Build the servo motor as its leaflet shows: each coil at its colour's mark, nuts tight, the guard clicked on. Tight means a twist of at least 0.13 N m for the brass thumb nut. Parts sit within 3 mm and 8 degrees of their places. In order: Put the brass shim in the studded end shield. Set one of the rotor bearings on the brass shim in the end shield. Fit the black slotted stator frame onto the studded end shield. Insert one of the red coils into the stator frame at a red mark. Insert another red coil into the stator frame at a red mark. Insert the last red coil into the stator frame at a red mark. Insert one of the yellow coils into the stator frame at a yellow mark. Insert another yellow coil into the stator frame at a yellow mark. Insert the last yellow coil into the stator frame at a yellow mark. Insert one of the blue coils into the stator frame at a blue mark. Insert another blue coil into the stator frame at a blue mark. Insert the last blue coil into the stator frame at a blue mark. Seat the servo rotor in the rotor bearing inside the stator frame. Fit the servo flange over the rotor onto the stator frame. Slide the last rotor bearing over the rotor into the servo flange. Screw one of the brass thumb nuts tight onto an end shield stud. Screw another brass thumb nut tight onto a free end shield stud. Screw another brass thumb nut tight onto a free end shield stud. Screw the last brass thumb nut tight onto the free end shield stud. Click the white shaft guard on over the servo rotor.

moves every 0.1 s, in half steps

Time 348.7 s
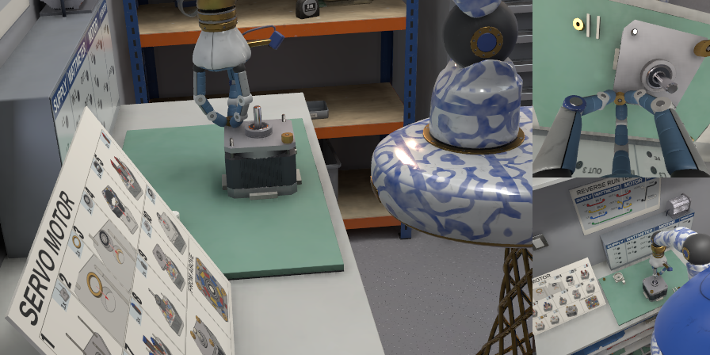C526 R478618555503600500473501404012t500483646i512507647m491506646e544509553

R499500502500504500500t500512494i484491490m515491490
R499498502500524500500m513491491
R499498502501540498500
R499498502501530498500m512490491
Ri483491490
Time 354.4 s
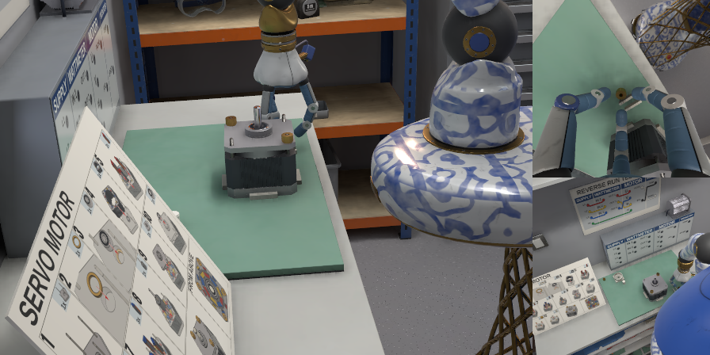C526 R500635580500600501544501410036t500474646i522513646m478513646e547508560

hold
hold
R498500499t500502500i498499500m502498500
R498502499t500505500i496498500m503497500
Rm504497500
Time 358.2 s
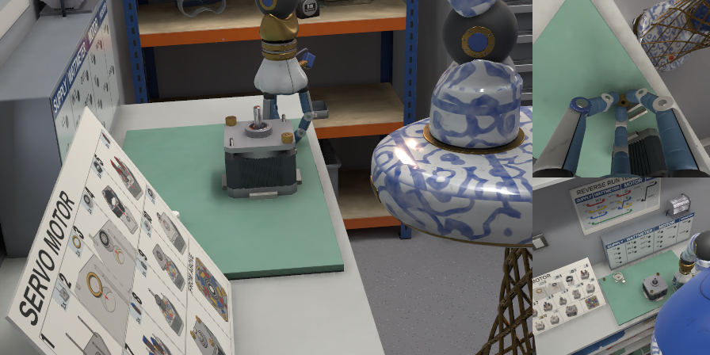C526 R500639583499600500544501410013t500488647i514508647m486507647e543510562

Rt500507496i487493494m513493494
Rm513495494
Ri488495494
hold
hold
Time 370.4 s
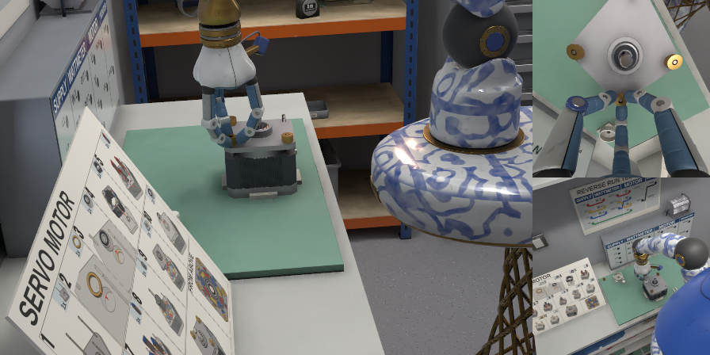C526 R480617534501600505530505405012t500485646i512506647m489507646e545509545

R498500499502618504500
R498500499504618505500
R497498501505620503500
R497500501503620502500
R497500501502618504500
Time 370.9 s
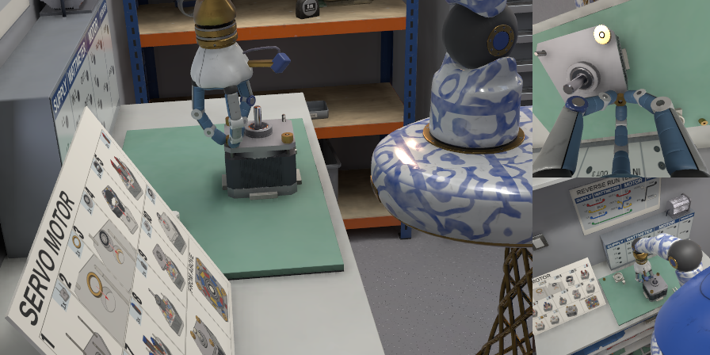C526 R479617534504600505428506431012t500484647i512506646m489506646e544510540

R497498501504618505500
R499500502504618505500
R499500502504618505500
R499498502502618504500
R499500502502618504500
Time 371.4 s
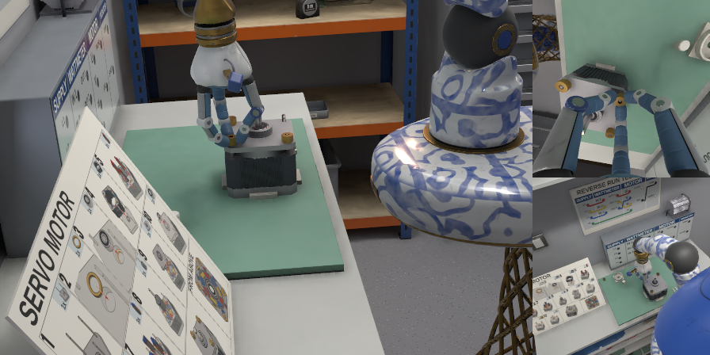C526 R479617534504600503406503533012t500484647i512506646m488506646e545510537

R501500503504618505500
R502500501504618505500i488494493m511492493e509502477
R502500501504618505500
R502498501502620504500
R502500501502620504500
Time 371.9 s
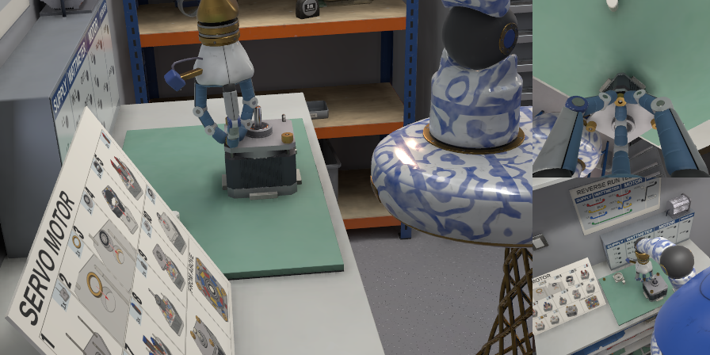C526 R479617535502600501488499599012t500484646i511506646m488506646e547510532

R503500499505618503500
R503500499505618503500
R501500498504618505500
R501498498504614505500i488492494
R501500498502594504500
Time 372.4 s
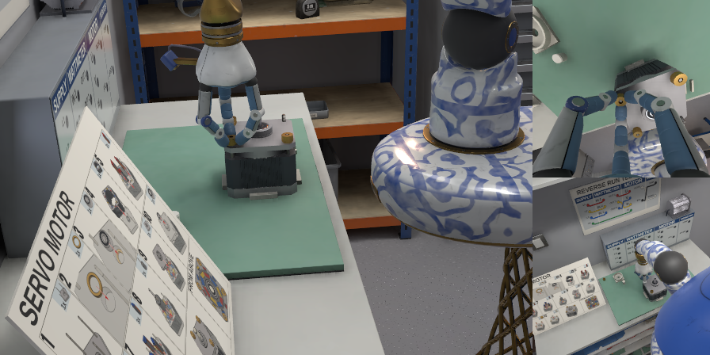C526 R480617535500600503575498566012t500485646i512507646m488507646e548511526

R501500498502568501500e503508474
R500498500502538501500
R500500500
hold
hold
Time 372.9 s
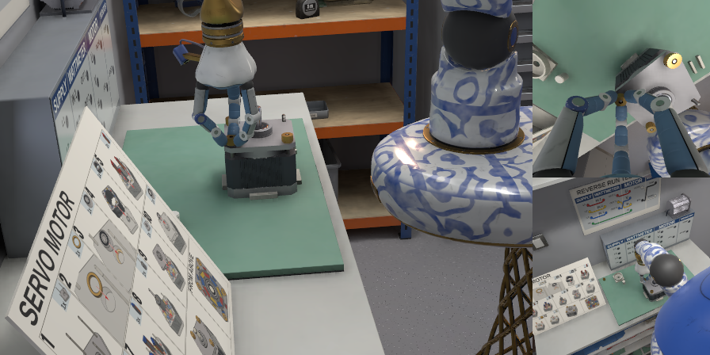C526 R480617535500600503593499538012t500485646i512506647m488507646e549512522

R500498500503494495500t500509496i490494494m508493495
R498498499504492493500t500503499i497498499m503498499
R498500499503494495500t500499500i501500500m500501500
R500498500501492498500i501500500m499501500
R500498500501472498500t500498500i502500500m498500500
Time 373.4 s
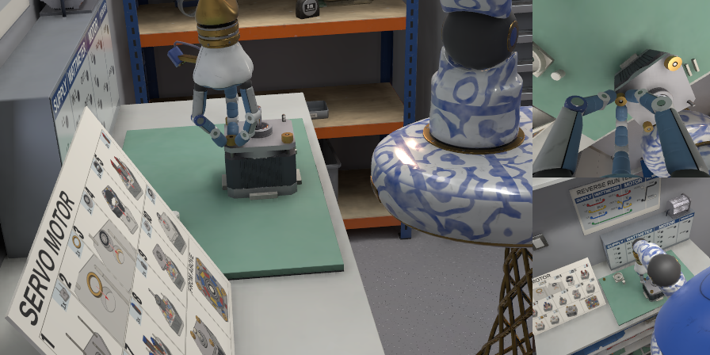C526 R480617534503600506590495543016t500483647i514507647m487508647e548514521

R497498501498446496500t500498499i502501499m498501499
R497498501497418494500t500497499i503501499m498501499
R500498500495394493500t500498500
R500500500492384493500t500500501i501501500
R500500500492382493500i501501500m499501500
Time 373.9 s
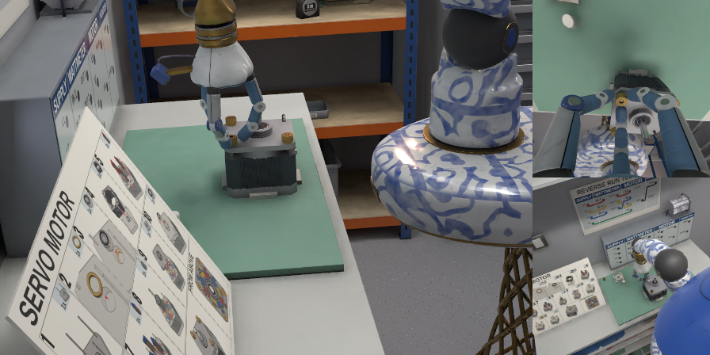C526 R479617534504600506521494597021t500481647i517509647m485509646e546512527

R499500502494382494500t500501500i501501500
R500498500494382494500t500499500m499501501
R500498500493382492500t500499500i500501500
R498500499493382492500
R498500499492382493500
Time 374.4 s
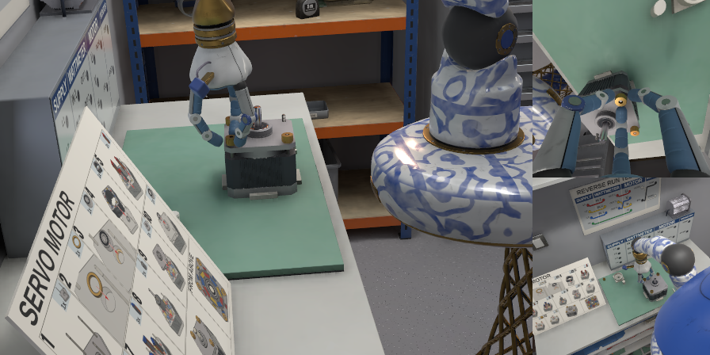C526 R479617534505600506422500563023t500481647i517510647m483510647e545511534

R500500500492382493500
R500500500495382493500
R500500500495382493500
R500498500493384492500
R500498500492384493500
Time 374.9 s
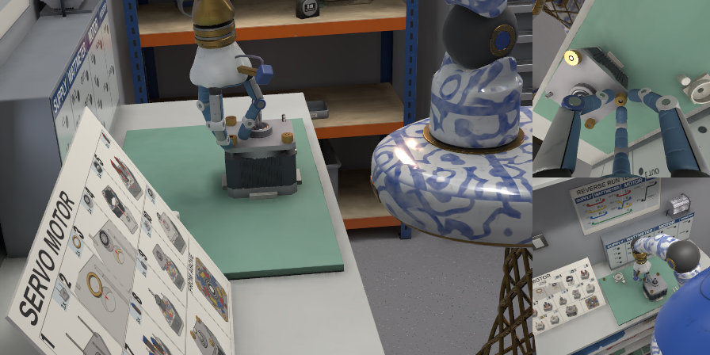C526 R479617534505600507409507460023t500481647i517510647m483510647e544510539

R500500500492382493500
R501500498495382493500
R500500500495382493500e499500506
R500500500492382493500
R500500500492382493500
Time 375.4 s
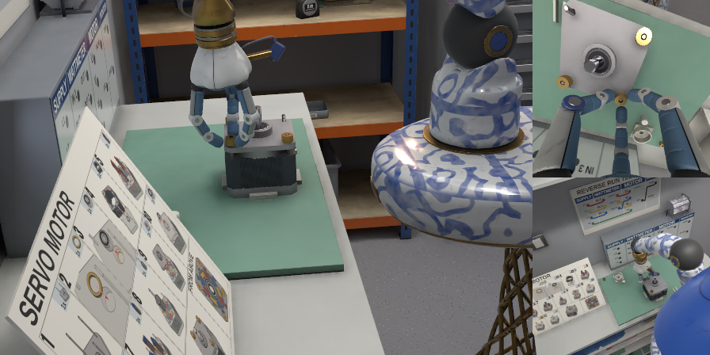C526 R479617534504600506495507400023t500481647i517510647m483510647e544510542

R502498501494382494500
R503498499495382493500
R502500501495382493500
R500500500492382493500
R500500500492386493500
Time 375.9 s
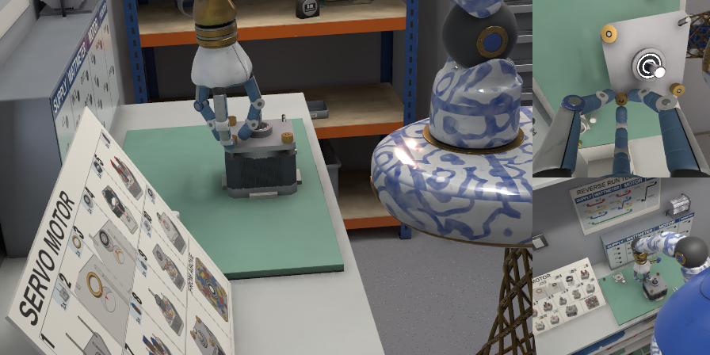C526 R479617534504600506587500450023t500481647i517510647m483510647e543510546

R502500501496404495500
R500502500498430496500
R500502500497462498500
R500500500498486499500
hold
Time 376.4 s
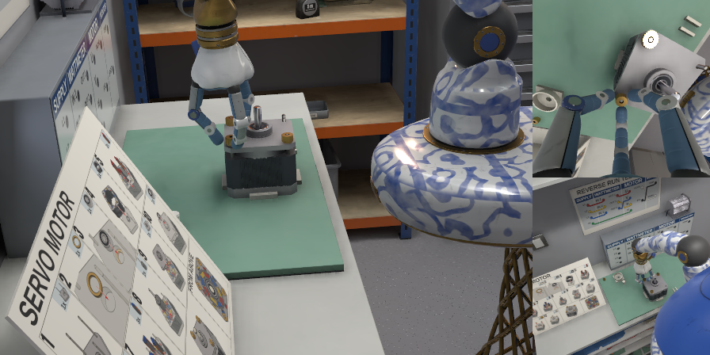C526 R480617534504600506600497493023t500481647i517510647m483510647e543510548

hold
R502500501499504502500t500503500i498499500m503498500
R502502501497508505500t500505500i496497500m505497500
R502500501497510505500t500505500
R502500501497512505500t500505500i496497500m505497500
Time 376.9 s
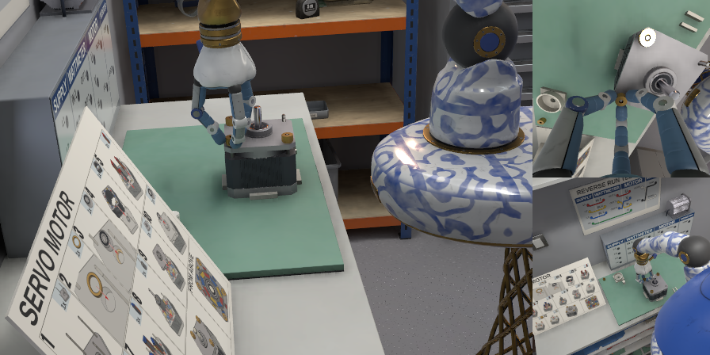C526 R480617534501600504599500487016t500484647i514508647m487508647e544509548

R502500501500530504500t500500499i495497500m505497500
R501500498501554503500t500504498i497498498m503498498
R499500497503582502500t500508496i492496495m508495494
R498500499503606502500t500513494i487494492m512492491
R498500499502616504500t500513494i486494492m513492492
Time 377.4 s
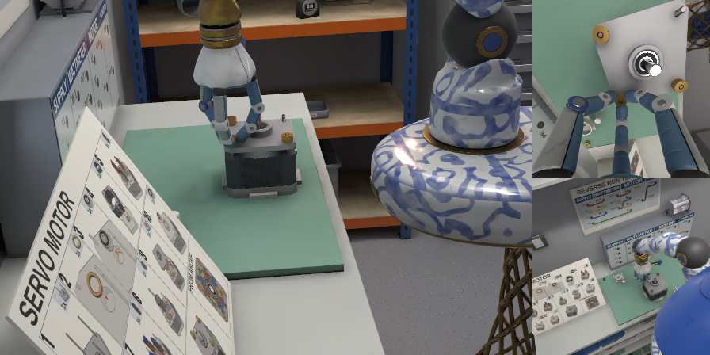C526 R480617534501600505567503426013t500485647i513506646m489507646e545509546

R498500499504618505500m512492493
R498498499504618505500
R498498499502620504500m512491493e500502479
R498500499502620504500
R498500499502618504500
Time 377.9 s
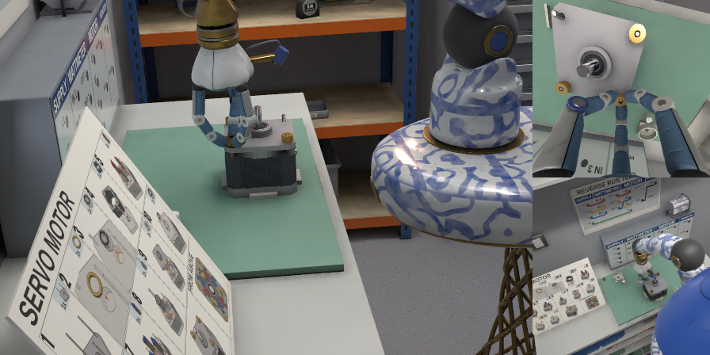C526 R479618534502600505475506403012t500485647i513506646m489507646e544509542

R498498499502618504500
R498498499505618503500
R497500501505618503500
R497500501502618504500
R499498502501618505500
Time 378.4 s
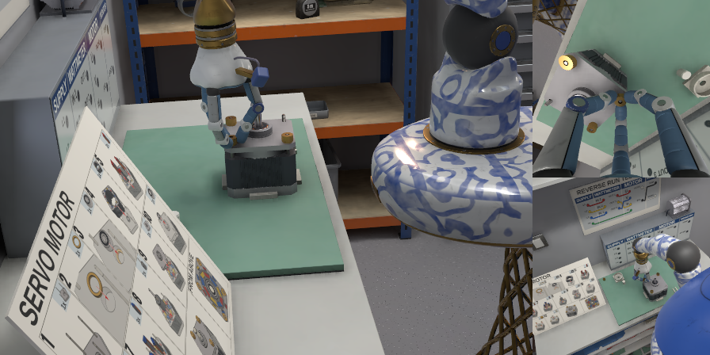C526 R479618534504600504401504490012t500485647i512506646m489506646e544510539

R499498502504618505500
R499500502504618505500
R499500502502618504500
R500498500502620504500i489494494e508502479
R500500500504620505500
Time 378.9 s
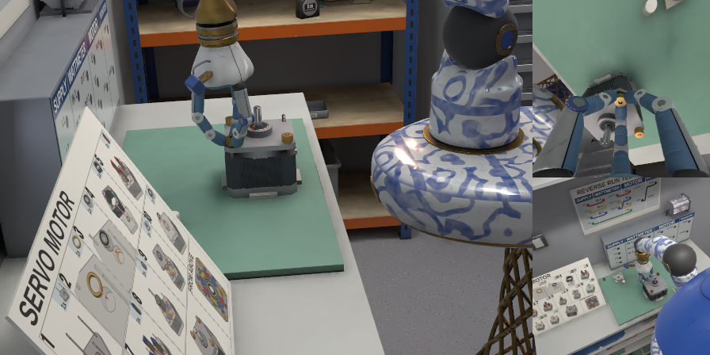C526 R479617535503600502437501578012t500485647i512507646m488506647e545510535

R500500500504618505500
R502498501504618505500
R502500501504618505500
R500500500502618504500
R500500500502618504500
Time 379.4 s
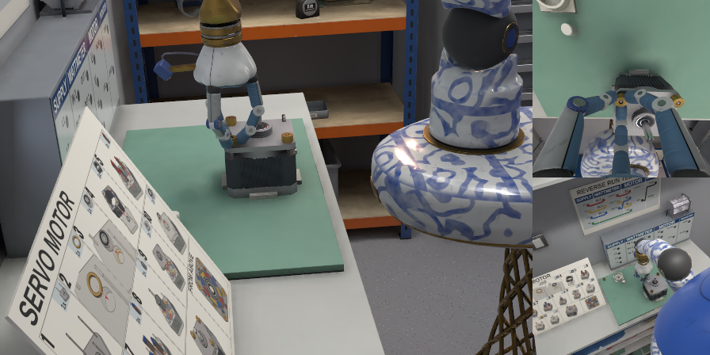C526 R480617535501600502551498586012t500485647i512507646m488507647e548511529

R500500500505614503500
R501498498503596502500
R500500500503570502500e504506472
R502500501502538501500
hold
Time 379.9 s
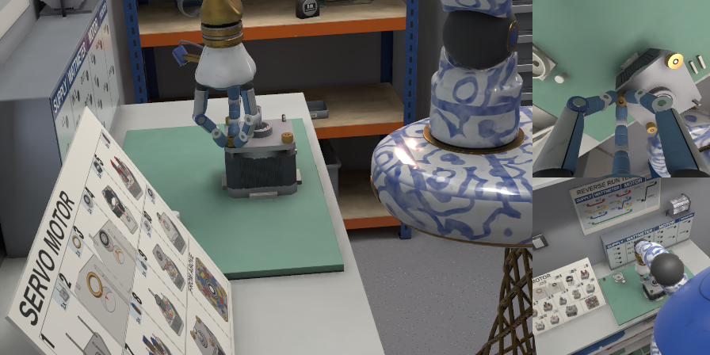C526 R480617534500600503593499537012t500485646i513507646m489507647e549512523

hold
R500498500504494498500t500509496i491494495m510493494
R498498499506492494500t500503499i497498499m503498498
R497498501505494496500t500499500i501500500m499500500
R499498502502494497500t500499500i501501500m499501500
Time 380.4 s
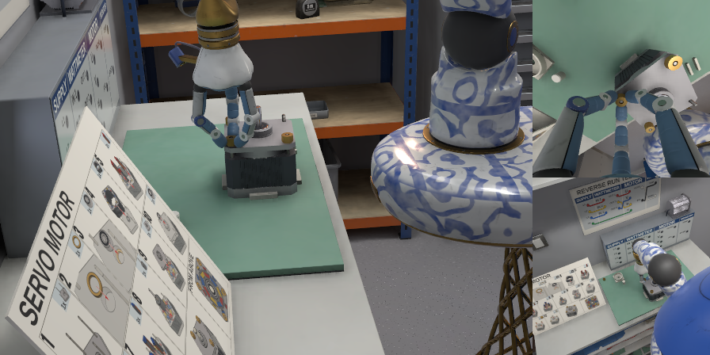C526 R480617534503600506591495541015t500484647i514508647m487508647e548513522

R500498500499472497500t500498500i502501500m499501500
R498498499498446496500t500498499i502501499m499501499
R500498500496416495500t500497499i503501499m498501499
R499498502495394493500t500498500i502501500
R499498502493384492500i501500500m498501500
